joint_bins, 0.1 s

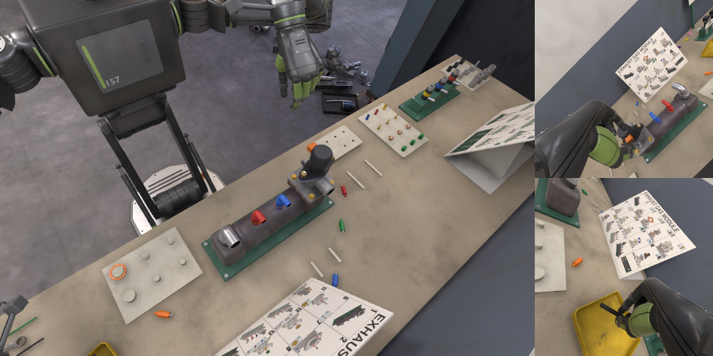R joints 76 53 -91 56 124 -45 -64, 613 -388 91, 13 -2 -99, 68 73 7, 0, tips 14 37 125, 16 55 126, 7 44 66, -10 42 59, -22 40 54. L joints 87 57 -47 120 80 -102 45, 431 235 385, 0 0 -100, -99 17 0, 15, tips 15 -26 124, 15 -67 125, 7 -44 74, -10 -40 66, -21 -39 60. Torso joints 443. Base. Camera 772 -100 821, -40 35 -85, 58 81 6

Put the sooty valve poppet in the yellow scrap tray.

128 126 129 124 129 127 126 0 128 128 128 128 129 128 128 128 128 128 128 128 128 128 128 128 128 128 128 128 128 128 37 128 128 128 128 128 128 128 128 128 128 128 128 128 128 128 128 128 128 128
